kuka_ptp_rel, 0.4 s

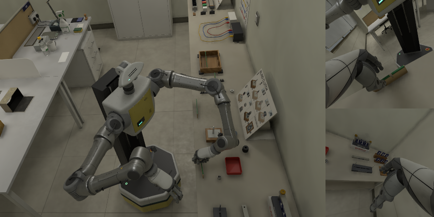R joints 58 89 -25 104 -95 85 -149, 560 -381 341, 0 0 -100, 100 0 0, 104, tips 9 -10 133, 25 112 135, 7 113 135, -11 113 131. L joints 94 30 -111 70 -24 71 66, 548 -30 81, -8 -3 -100, 82 56 -8, 32, tips 15 -27 134, 25 -75 136, 7 -75 135, -11 -44 71. Torso joints 653. Base. Camera 935 -782 1445, -44 53 -72, 83 54 -11

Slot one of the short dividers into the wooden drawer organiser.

L: PTP_REL {A1 -0.04, A2 -0.16, A3 -0.01, A4 -0.16, A5 0.03, A6 -0.01, A7 -0.01}
L: GRIP(31.6)
